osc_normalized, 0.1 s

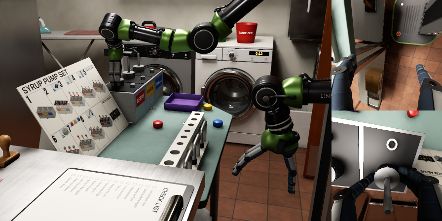R 708 -235 956, -1 1 -100, -20 98 1, 51, tips 0 -35 145, 12 33 147, -12 34 146. L 130 219 846, 25 0 -97, -97 3 -25, 126, tips 0 75 145, 12 -74 147, -12 -74 147. Base. Camera 181 1076 1340, 23 -91 -34, -97 -24 -1

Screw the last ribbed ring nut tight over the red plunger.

[0.001, -0.002, -0.001, 0.009, -0.006, 0.333, 0.17, 0.000, 0.000, 0.000, 0.000, 0.000, 0.000, 0.000, 0.000, 0.000, 0.000, 0.000, 0.000, 0.000, 0.000, 0.000, -1.00, 0.000, 0.000, 0.000, 0.000, 0.000, 0.000, 0.000, 0.000, 0.000, 0.000, 0.000, 0.000]
